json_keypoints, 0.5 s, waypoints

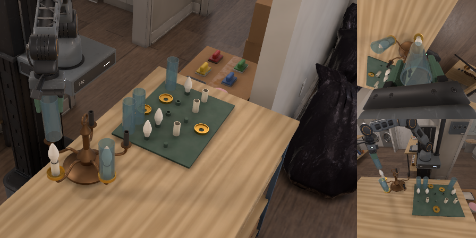R 400 -454 373, 9 -11 -99, -80 -60 -1, 52. Base. Camera 1191 -1239 1259, -33 69 -64, 87 49 9
{"arm": {"points": [389.3, -441.4, 492.2, 428.6, -432.8, 373.5, 370.9, -476.0, 373.2]}, "base": [0.0, 0.0, 0.000]}

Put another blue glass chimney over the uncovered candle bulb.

{"arm": {"points": [387.8, -448.1, 372.6, 424.7, -442.0, 253.8, 371.2, -481.6, 253.8]}, "base": [-0.1, 0.0, -0.001]}
